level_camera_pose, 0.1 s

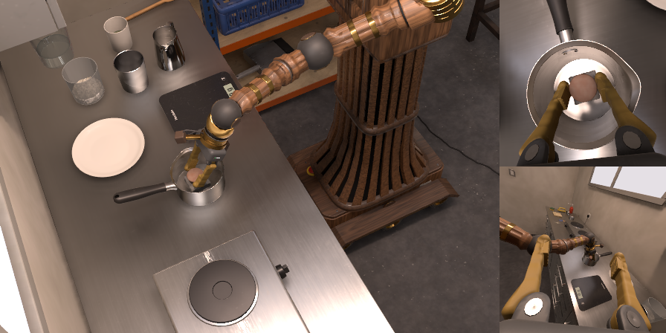R -60 1070 1378, 0 7 -100, -100 -7 0, 100. L -243 1396 944, -46 86 -22, -43 0 90, 41. Camera 1444, -6 82 57, 100 7 0
R485767594500507400400493500100 L439849486454586478457500590041

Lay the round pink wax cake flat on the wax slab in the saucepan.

L439851486454586478457500590037
